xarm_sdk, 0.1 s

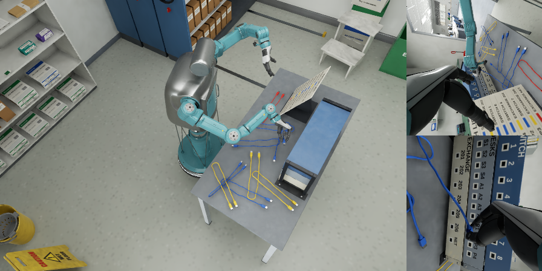R 644 -150 957, 15 -69 -70, 98 21 1, 1, tips 15 36 124, 17 59 125, 6 45 63. L 483 222 1175, 61 0 -79, 0 100 0, 96, tips 15 12 123, 21 -106 124, 4 -106 125. Base. Camera 560 -1117 2526, -22 47 -85, 95 30 -9
right.set_servo_cartesian([643.9, -149.7, 956.7, 179.4, 45.2, 101.8])
right.set_gripper_position(11)
right.move_thumb(14.8, 35.5, 123.9)
right.move_index(16.9, 58.7, 125.3)
right.move_middle(6.4, 44.9, 62.8)
left.set_servo_cartesian([482.8, 222.2, 1175.4, 179.7, 37.5, 179.6])
left.set_gripper_position(850)
left.move_thumb(15.2, 12.0, 123.1)
left.move_index(21.2, -105.7, 124.2)
left.move_middle(4.1, -106.2, 125.3)
base.move(0.0, 0.0, 0.0)

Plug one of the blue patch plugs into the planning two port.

right.set_servo_cartesian([633.8, -151.7, 960.7, 180.1, 45.0, 111.7])
right.set_gripper_position(0)
right.move_thumb(20.5, 62.6, 111.9)
right.move_index(20.6, 31.7, 112.3)
right.move_middle(6.3, 45.0, 62.8)
left.set_servo_cartesian([482.9, 222.1, 1175.2, 179.6, 37.4, 179.6])
base.move(0.0, -0.3, 0.0)
